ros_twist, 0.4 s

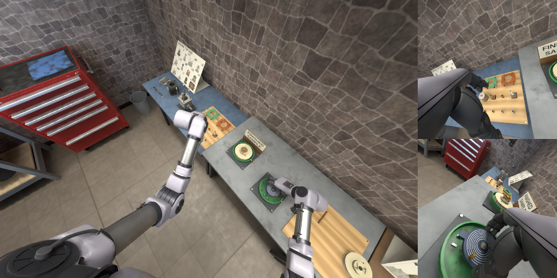R 478 -278 59, 0 1 -100, 56 83 1, 71, tips 15 3 125, 24 89 125, 5 87 125, -12 43 56, -28 40 51. L 605 223 243, 0 0 -100, -100 0 0, 96, tips 15 12 123, 26 -105 124, 5 -106 125, -16 -106 122, -40 -102 103. Base. Camera 221 23 897, 45 17 -88, 36 -93 0

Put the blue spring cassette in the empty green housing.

right_twist: {linear: {x: 0.000, y: 0.000, z: -0.056}, angular: {x: 0.00, y: 0.00, z: 0.00}}
right_gripper: {position: 0.056}
right_thumb: {thumb_x: 0.000, thumb_y: 0.000, thumb_z: 0.000}
right_index: {index_x: 0.000, index_y: 0.000, index_z: 0.000}
right_middle: {middle_x: 0.000, middle_y: 0.000, middle_z: 0.000}
right_ring: {ring_x: 0.000, ring_y: 0.000, ring_z: 0.000}
right_little: {little_x: 0.000, little_y: 0.000, little_z: 0.000}
left_twist: {linear: {x: 0.000, y: 0.000, z: 0.000}, angular: {x: 0.00, y: 0.00, z: 0.00}}
left_gripper: {position: 0.096}
left_thumb: {thumb_x: 0.000, thumb_y: 0.000, thumb_z: 0.000}
left_index: {index_x: 0.000, index_y: 0.000, index_z: 0.000}
left_middle: {middle_x: 0.000, middle_y: 0.000, middle_z: 0.000}
left_ring: {ring_x: 0.000, ring_y: 0.000, ring_z: 0.000}
left_little: {little_x: 0.000, little_y: 0.000, little_z: 0.000}
cmd_vel: {linear: {x: 0.000, y: 0.000}, angular: {z: 0.000}}
